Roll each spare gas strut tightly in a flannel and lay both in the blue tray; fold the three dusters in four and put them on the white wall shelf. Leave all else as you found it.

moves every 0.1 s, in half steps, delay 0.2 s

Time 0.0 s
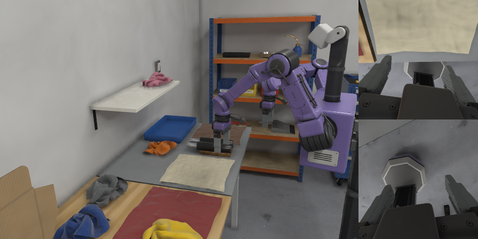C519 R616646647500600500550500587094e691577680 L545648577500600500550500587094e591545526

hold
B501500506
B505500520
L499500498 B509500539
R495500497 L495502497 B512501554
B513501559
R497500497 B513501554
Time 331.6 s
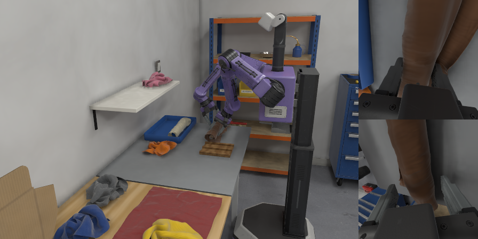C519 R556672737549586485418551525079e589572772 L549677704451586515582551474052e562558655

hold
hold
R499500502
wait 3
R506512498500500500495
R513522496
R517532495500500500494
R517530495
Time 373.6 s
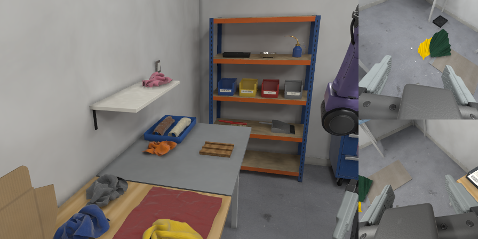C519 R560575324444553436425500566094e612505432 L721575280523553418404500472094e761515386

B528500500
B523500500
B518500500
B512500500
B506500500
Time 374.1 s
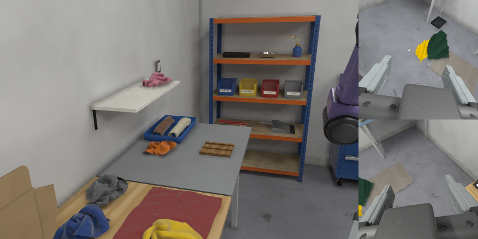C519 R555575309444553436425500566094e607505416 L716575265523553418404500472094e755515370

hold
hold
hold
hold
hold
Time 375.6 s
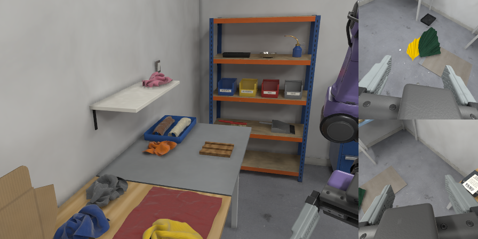C519 R540575321437553443433500574094e603505419 L695575259514553416401500483094e746515359

L496498501 B500500439
B500500434
R499500502 B500500430
B500500427
B500500423
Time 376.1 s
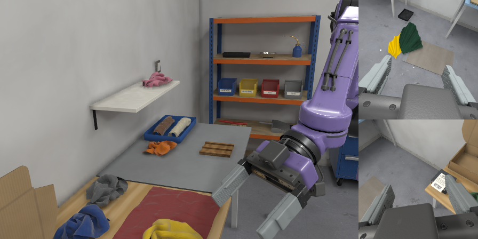C519 R518575353426553458451500587094e601504434 L655575258495553415400500506094e728515345

B500500420
R499500502 B500500417
L499500502 B500500415
B500500414
B500500414
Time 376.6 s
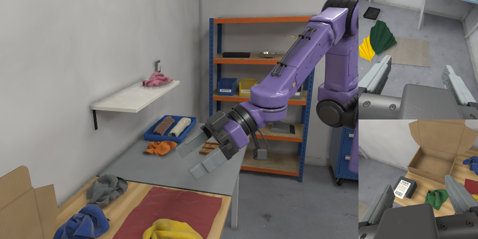C519 R500575401417553481478500598094e603504454 L603575271471553420406500534094e699515332

B500500414
B500500414
B500500415
B500500417
B500500419
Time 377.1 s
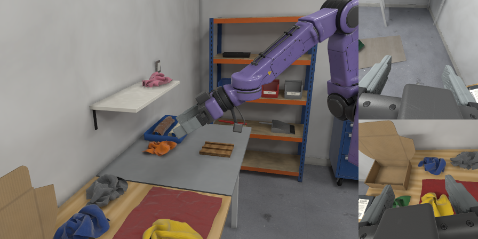C519 R497575457416553508510500600094e611504474 L554575301447553434422500562094e664515329

B500500422
B500500426
B500500430
B500500434
L501498498 B500500439
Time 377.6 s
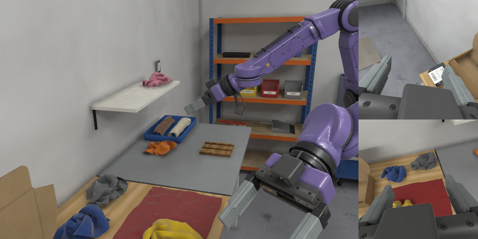C519 R510575506422553532538500593094e625504490 L520575340430553451443500582094e633515335

R501500498 B500500444
L501500498 B500500450
L501500498 B500500456
R499498498 B500500463
L501500498 B500500469
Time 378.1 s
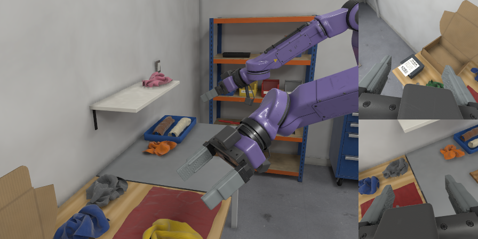C519 R528575538430553548556500583094e637504499 L503575373422553467461500592094e611515346

B500500476
R499500498 L501500498 B500500483
R499500496 L501500496 B500500490
hold
hold
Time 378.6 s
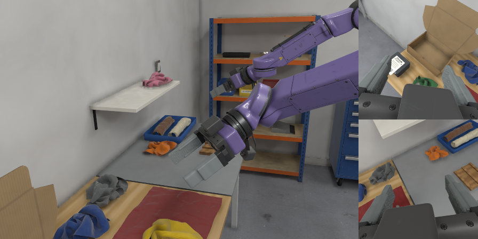C519 R538575551435553554564500577094e644504502 L498575389419553475470500595094e602515353

hold
hold
hold
R498540486496494493500 L505536524499508490500
R496582472491490484500 L510572545501516481500
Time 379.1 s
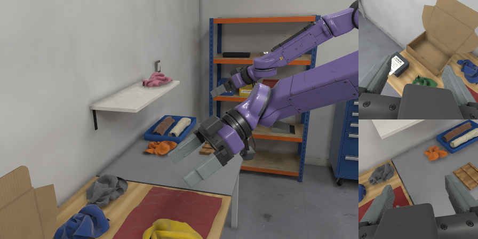C519 R538575551435553554564500577094e644504502 L497575389419553475470500596094e602515353

R492614461489486478500 L511602564500522473500e455522516
R489624457487484477500 L510610568500524471500e449526518
R489626455487482477500 L511610570501524468500e445530519
R492624454487482477500 L515608569501526468500e446532523
R495622456487484477500 L516608568501526468500e445536525
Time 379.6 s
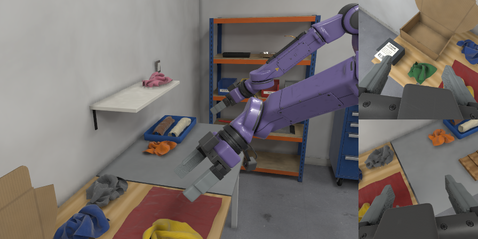C519 R537593544438564546558498582094e638508505 L499591399425564484482504598094e595517356

R497624455487484477500 L518608568501526470500e444540529
R495624456487484477500 L516608568501524470500e443544532
R493624456486482475497 L516608568501524470497e443548534
R493622456486482475500 L515608569501524468500e444554536
R495622456487484477500 L516608568501526468500e444562536
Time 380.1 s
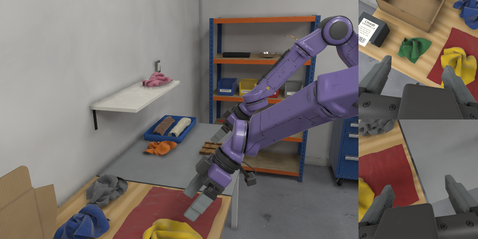C519 R535620535445578532547497588093e626517512 L502614414440580496501505600093e584525362

R497622455487484477500 L518606568501526470500e446566537
R497622455487484477500 L518606566501526470500e449572538
R495620456487482477500 L518606566501524470500e451580540
R496614459487484479500 L517600562500524471500e457582538
R498582471491488484500 L513570544501516481500
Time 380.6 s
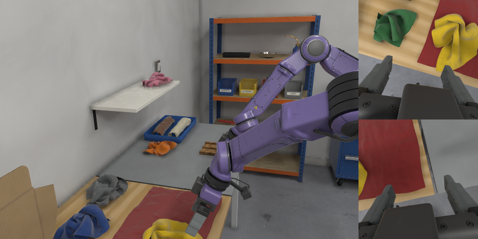C519 R534646525457589518535498594091e615533522 L506637428459591506520503598091e572537370

L507536523
L504510507
hold
hold
hold
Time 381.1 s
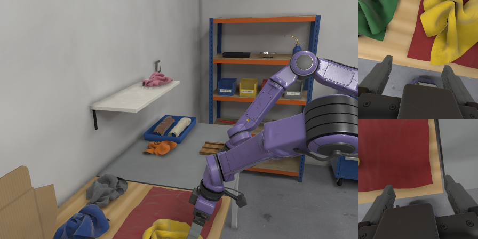C519 R533659521465593511529500596091e610547528 L507649435470595509529500596091e566548375

L498500501499500498500 B503500500
B512500500
B524500501
B536500502
B547500503
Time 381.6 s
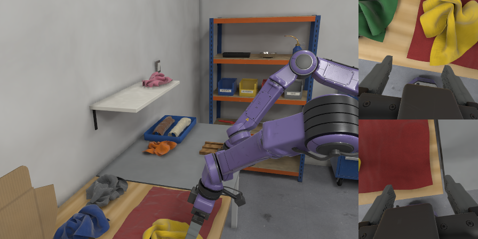C519 R531658522464593511529500596091e608547528 L505648436470595509529500596091e564549376

B555500504
B560500504
B563500504
B563500504
B559500504
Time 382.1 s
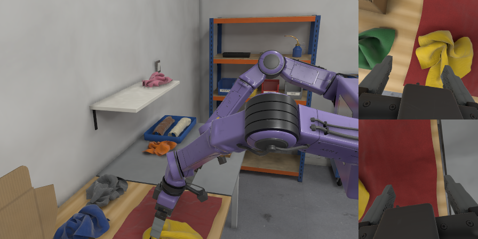C519 R503658529464593511528500596091e583547535 L479649443471595509528500596091e541549383

B553500504
B545500503
B535500502
B523500501
B510500501
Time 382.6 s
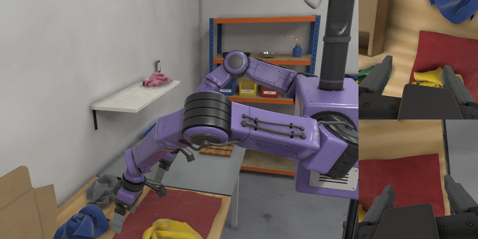C519 R475659536465593510527500596091e553547543 L451649449471595508527500596091e513549390

hold
hold
hold
hold
L496504501
